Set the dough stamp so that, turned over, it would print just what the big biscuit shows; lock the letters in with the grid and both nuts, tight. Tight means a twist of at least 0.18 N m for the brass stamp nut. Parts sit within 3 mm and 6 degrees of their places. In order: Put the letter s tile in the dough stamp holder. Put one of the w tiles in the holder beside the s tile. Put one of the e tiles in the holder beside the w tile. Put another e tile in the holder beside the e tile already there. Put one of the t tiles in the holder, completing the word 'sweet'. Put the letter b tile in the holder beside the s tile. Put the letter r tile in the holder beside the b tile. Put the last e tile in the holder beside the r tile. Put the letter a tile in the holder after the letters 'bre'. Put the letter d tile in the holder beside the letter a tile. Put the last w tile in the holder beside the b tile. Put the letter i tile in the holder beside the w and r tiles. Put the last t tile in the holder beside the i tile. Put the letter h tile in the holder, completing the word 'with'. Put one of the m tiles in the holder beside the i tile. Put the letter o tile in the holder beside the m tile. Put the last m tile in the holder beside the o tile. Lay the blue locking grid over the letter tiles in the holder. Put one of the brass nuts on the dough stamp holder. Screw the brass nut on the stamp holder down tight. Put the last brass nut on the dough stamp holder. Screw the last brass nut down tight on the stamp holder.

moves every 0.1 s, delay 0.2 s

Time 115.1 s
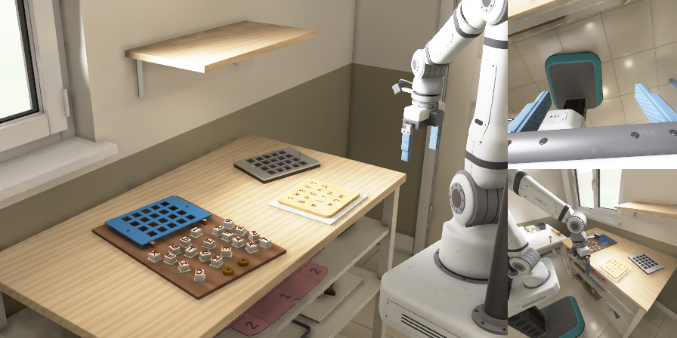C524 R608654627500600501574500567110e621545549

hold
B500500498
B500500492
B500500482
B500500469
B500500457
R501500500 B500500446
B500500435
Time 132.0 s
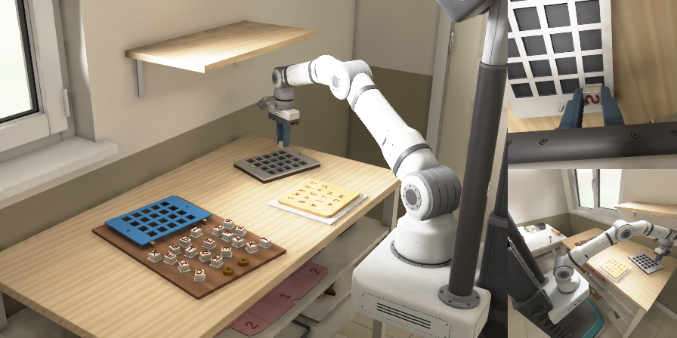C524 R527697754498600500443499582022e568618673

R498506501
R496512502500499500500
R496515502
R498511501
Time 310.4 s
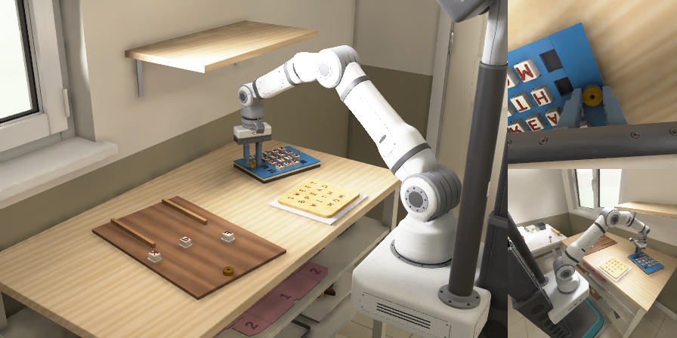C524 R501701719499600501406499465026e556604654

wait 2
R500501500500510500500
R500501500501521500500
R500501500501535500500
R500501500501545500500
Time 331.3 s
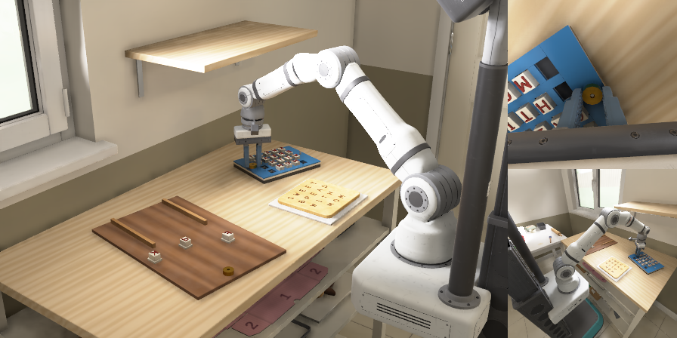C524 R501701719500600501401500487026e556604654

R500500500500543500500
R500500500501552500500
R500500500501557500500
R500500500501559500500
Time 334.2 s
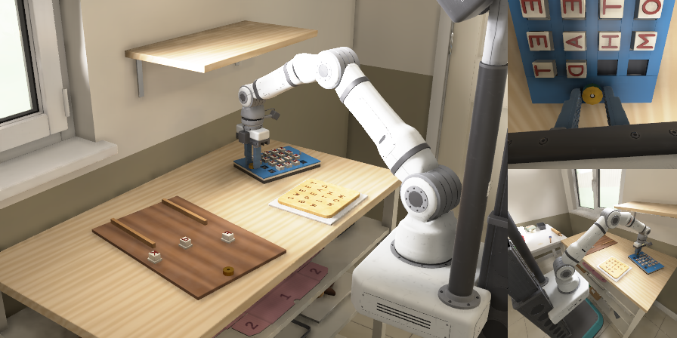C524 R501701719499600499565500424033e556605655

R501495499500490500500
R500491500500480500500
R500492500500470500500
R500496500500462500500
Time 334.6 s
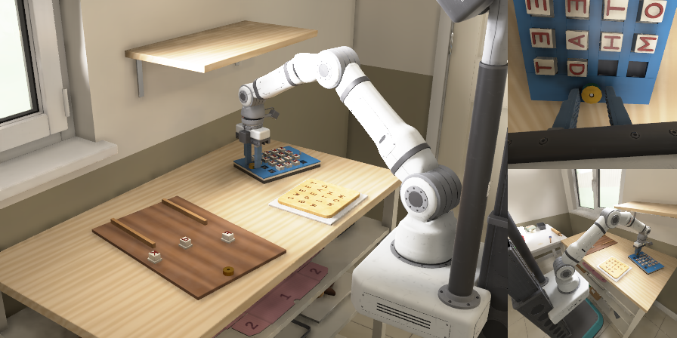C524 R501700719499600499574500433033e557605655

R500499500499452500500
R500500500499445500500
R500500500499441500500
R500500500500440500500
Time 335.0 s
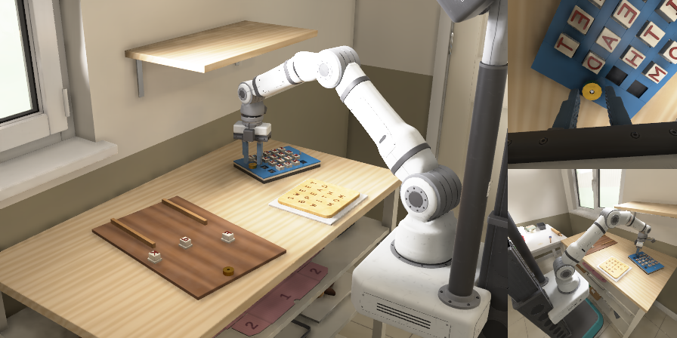C524 R501699719500600498600500491033e556605655

R500500500500440500500
R500500500499441500500
R501499500499441500500
R501500500499440501500
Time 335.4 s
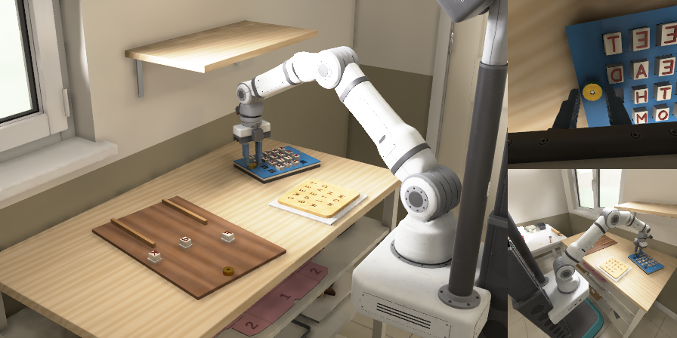C524 R501699719501600499574499568033e556605655

R500500500500440501500
R500500501500441500500
R500499500500441500500
R500499500500440500500
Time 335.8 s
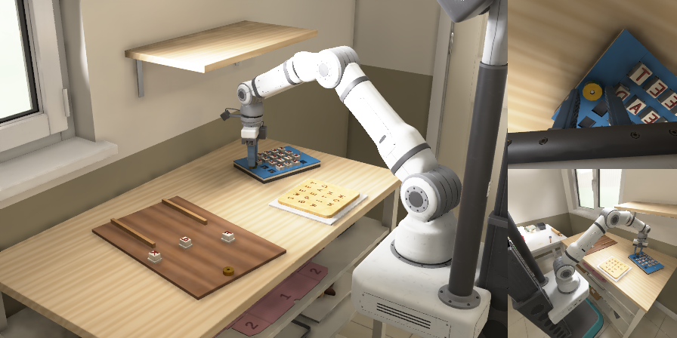C524 R501699719501600500499500600033e556604654

R500499500500440500500
R500500500499440500500
R500500500499440500500
R500500500499442501500
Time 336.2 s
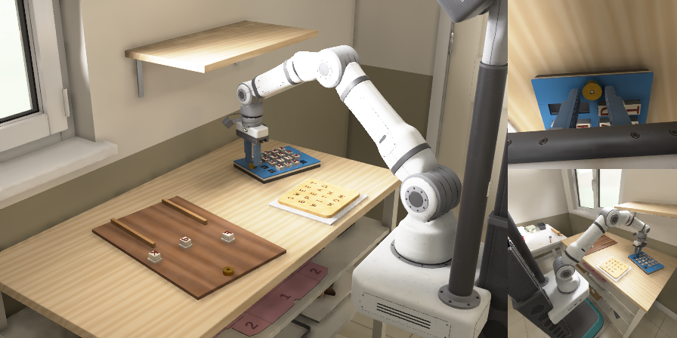C524 R501699719501600501425500566033e556604654

R500500500500451501500
R500500500500462500500
R500504500500471500500
R500508500500478500500
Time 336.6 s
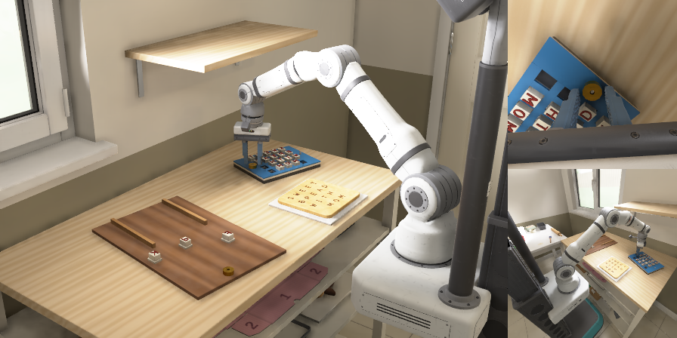C524 R501699719499600501400499502033e557604654

R500507500500488500500
hold
hold
R500500500500500500500
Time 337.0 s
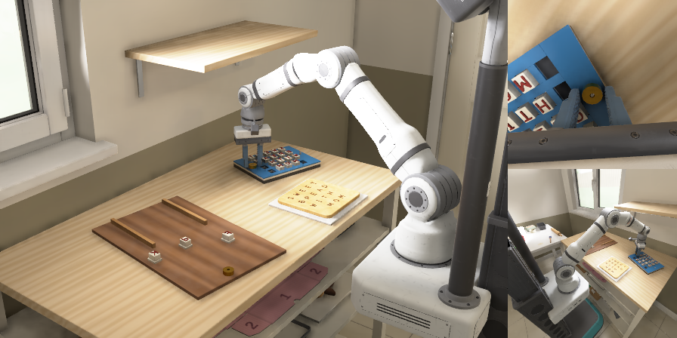C524 R501701719499600501402500482033e556605654

hold
R500500500500500500467
hold
hold
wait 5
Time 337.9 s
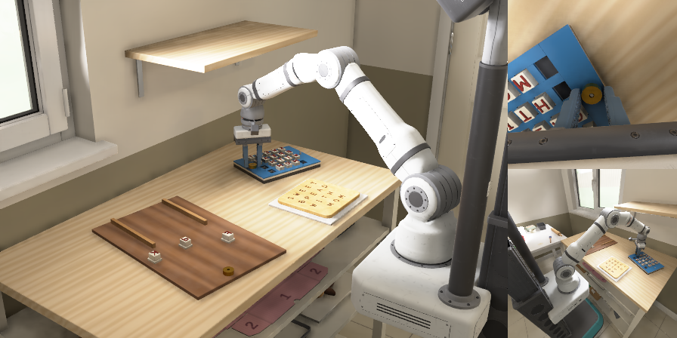C524 R501701720499600501402500482025e556605654

R500499499500501500500
R500499499500509500500
R500499499500520500500
R500500500500533500500
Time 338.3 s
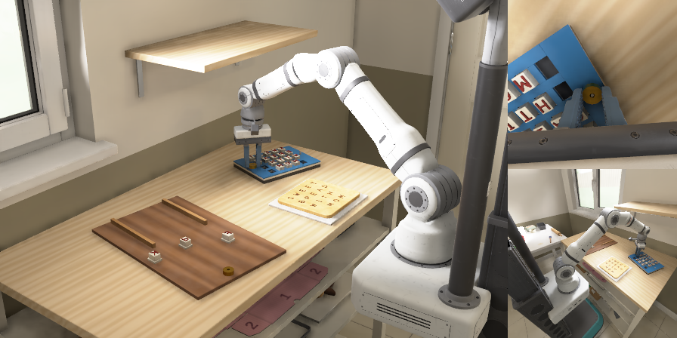C524 R501701720500600501401500486024e556604654

R500500500500543500500
R500500500501552500500
R500500499501557500500
R500500499501559500500
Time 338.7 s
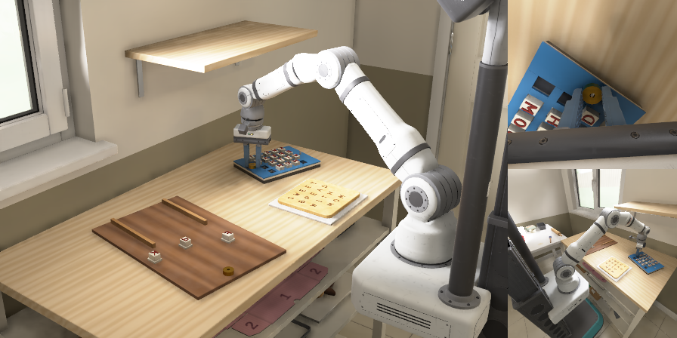C524 R501701719500600501409500541024e556605655

R500500499501560500500
R500500499501560500500
R500500500500560500500
R500500500500560500500
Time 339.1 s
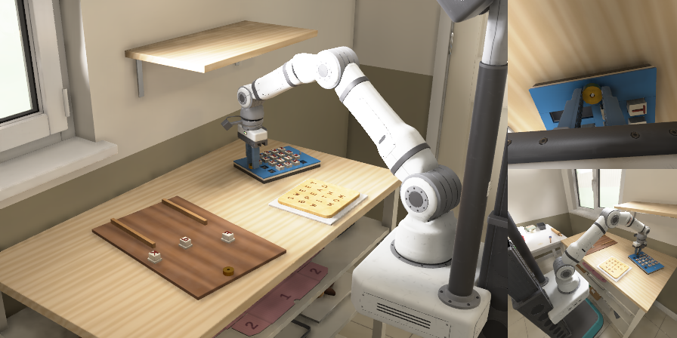C524 R501701719501600501470499595024e556605655

R500500500501560500500
R500500500501559500500
R500500500501559499500
R500500500501560499500
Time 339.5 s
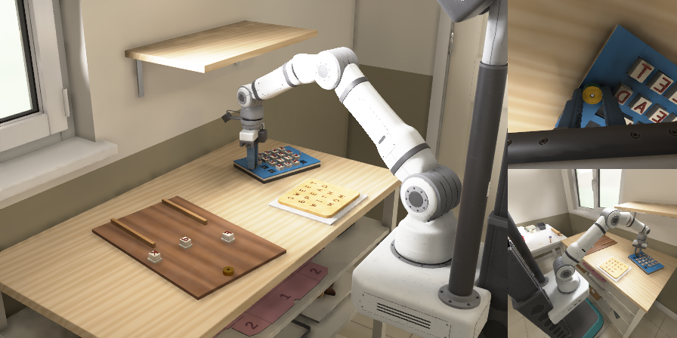C524 R501701719501600499551500586024e556605655

R500500500501560499500
R500500500501560499500
R500500500501560499500
R500500500501560499500
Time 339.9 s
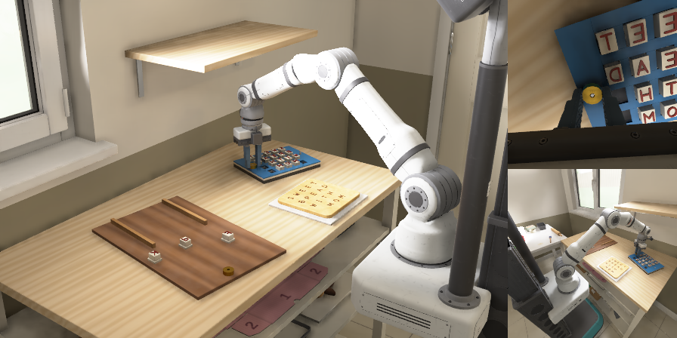C524 R501701719500600498598500520024e556606655

R500500500501558499500
R500500500500550499500
R500500500500540500500
R500500500500527500500
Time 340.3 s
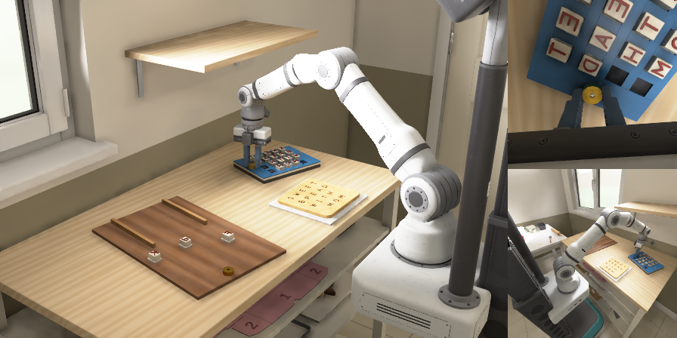C524 R501701719499600499583500444024e556605655

R500500500500516500500
R500500500500507500500
hold
hold
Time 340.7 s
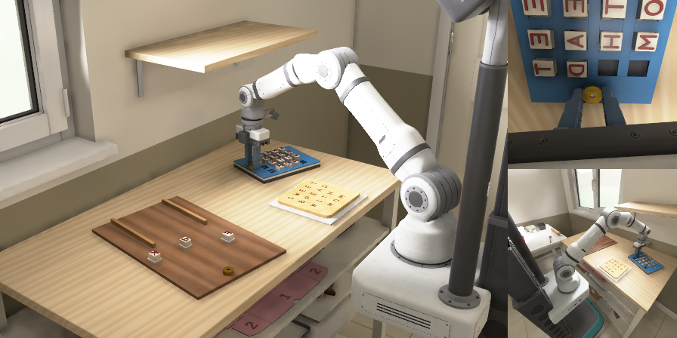C524 R501701719499600499565500424024e556605655

R500500500500500500510
R500500500500500500508
hold
hold
R501498500500498500500
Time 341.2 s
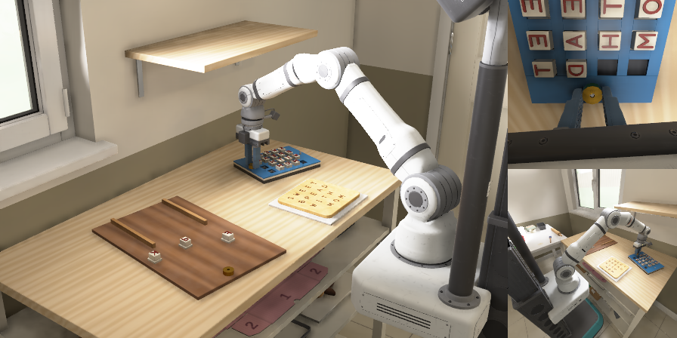C524 R501702719499600499565500424032e556605655

R501494500500490500500
R500491500500481500500
R500493500500471500500
R500497500500462500500
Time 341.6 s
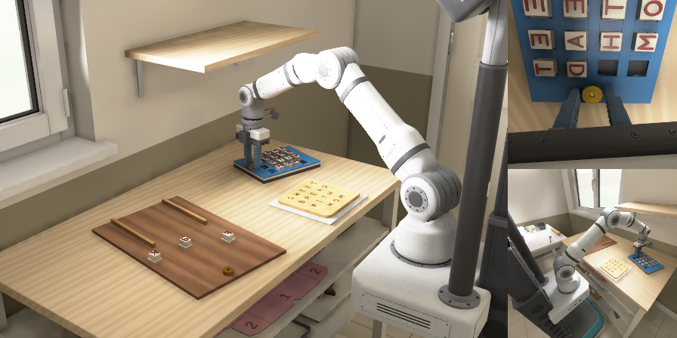C524 R501700719499600499571500430032e557605655

R500499500500453500500
R500499500499447500500
R500500500499444500500
R501500500499442500500
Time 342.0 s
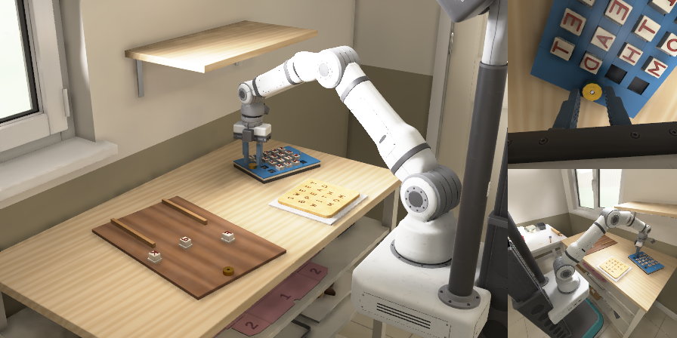C524 R501699719500600499598500479032e556605655

R501500500500442500500
R500500500500442500500
R500500500499442500500
R500500500499442500500
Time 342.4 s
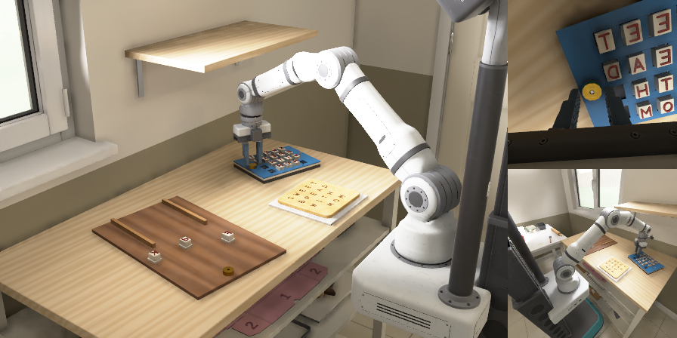C524 R501699719501600499583499556032e556605655

R500500500499442501500
R500499500500443501500
R500499500500443500500
R500499500500442500500
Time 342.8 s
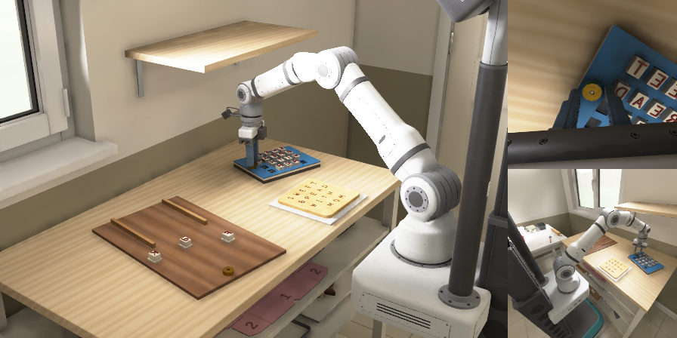C524 R501699719501600500516500599032e556605654

R500500500500442500500
R500500500500444500500
R500500500499452500500
R500500500499462500500
